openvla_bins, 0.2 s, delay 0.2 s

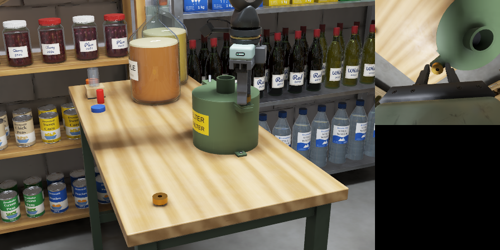R 127 -66 1044, 2 93 36, 28 -35 89, 40. Camera 462, -2 -94 -35

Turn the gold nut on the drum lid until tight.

129 128 128 126 42 95 92
